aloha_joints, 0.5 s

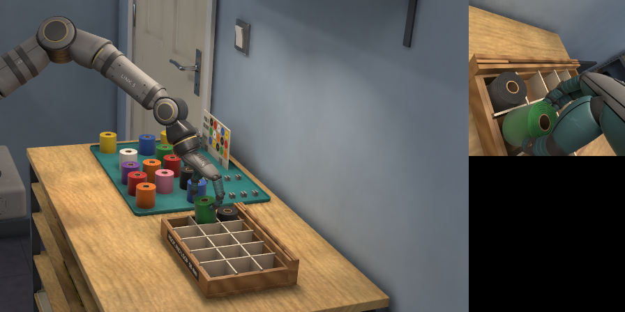R joints -15 53 -54 88 29 27 22, 542 -264 91, -2 -2 -100, 49 -87 0, 42, tips 12 11 104, 17 66 105, 3 66 105. Torso joints 574. Base. Camera -74 -1741 803, 39 85 -35, 92 -39 7
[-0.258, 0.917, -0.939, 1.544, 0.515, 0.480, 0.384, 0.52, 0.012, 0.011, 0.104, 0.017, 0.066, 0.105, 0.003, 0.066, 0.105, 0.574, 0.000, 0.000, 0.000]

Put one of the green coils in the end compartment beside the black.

[-0.230, 0.968, -0.891, 1.545, 0.536, 0.421, 0.388, 0.31, 0.014, 0.029, 0.102, 0.019, 0.057, 0.105, 0.003, 0.060, 0.103, 0.573, 0.000, 0.000, 0.000]
